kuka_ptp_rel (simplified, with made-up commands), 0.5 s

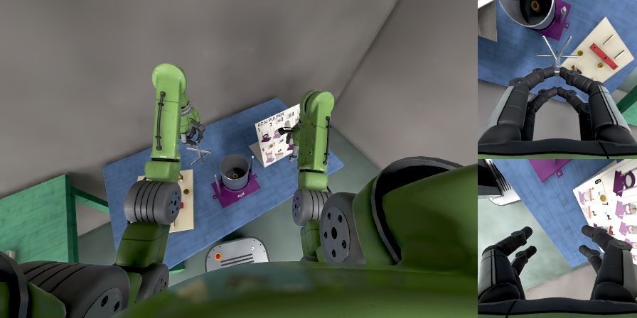R joints 20 -25 86 53 118 150 111, 446 -330 298, 0 0 -100, 97 -22 0, 76, tips 18 -46 146, 18 46 146, -18 46 146, -18 -46 147. L joints -15 2 84 33 75 -165 36, 528 77 382, 1 1 -100, -58 81 1, 2, tips 18 8 146, 18 -10 147, -18 -5 145, -18 5 145. Torso joints 819. Base. Camera 100 -15 909, 50 -11 -86, -21 -98 0

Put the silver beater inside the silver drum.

R: PTP_REL {A1 -0.04, A2 0.51, A3 -1.58, A4 1.21, A5 -0.32, A6 0.37, A7 -0.28}
R: GRIP(76.5)
L: PTP_REL {A1 -15.23, A2 1.55, A3 8.44, A4 -10.78, A5 -3.74, A6 4.00, A7 -3.57}
L: GRIP(0.0)
SET_torso({t1 2.9})
